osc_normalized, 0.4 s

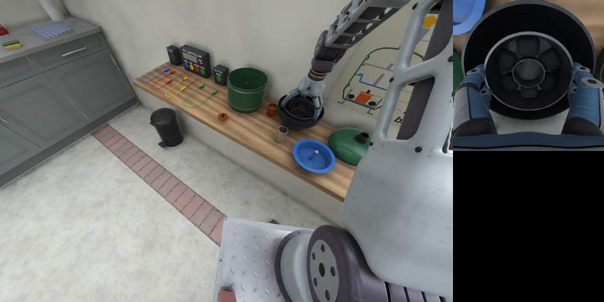R 837 -54 94, 0 1 -100, 49 87 0, 126, tips 19 -74 145, 18 74 145, -18 75 145, -18 -73 146. Camera 248 199 559, 56 7 -82, 13 -99 0

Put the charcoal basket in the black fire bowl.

[0.001, 0.000, -0.054, 0.000, 0.000, 0.000, -0.86, -0.003, 0.012, 0.001, 0.006, 0.002, 0.003, 0.006, 0.005, -0.006, 0.006, -0.008, -0.001]
